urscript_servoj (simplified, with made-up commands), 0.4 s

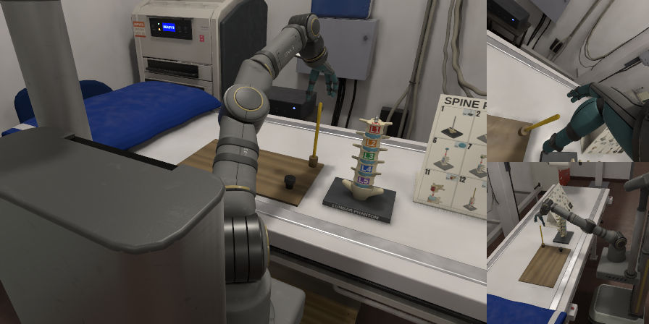R joints -33 54 -80 39 49 76 17, 644 41 241, 0 0 -100, 90 -44 0, 81, tips 13 -10 103, 20 89 104, 5 88 106. Torso joints 404. Base. Camera -280 -195 515, 78 41 -47, 47 -88 1
servoj([-0.5737, 0.9510, -1.3933, 0.6795, 0.8467, 1.3229, 0.2967])
rq_move(0)
set_thumb([0.013, -0.010, 0.103])
set_index([0.020, 0.089, 0.104])
set_middle([0.005, 0.088, 0.106])
set_torso([0.404])
set_base([0.000, 0.000, 0.0000])

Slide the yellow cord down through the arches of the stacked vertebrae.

servoj([-0.6082, 0.9531, -1.3952, 0.7426, 0.8417, 1.2866, 0.2808])
rq_move(71)
set_thumb([0.013, 0.005, 0.104])
set_index([0.020, 0.073, 0.105])
set_middle([0.006, 0.076, 0.105])
set_base([0.000, 0.000, 0.0001])
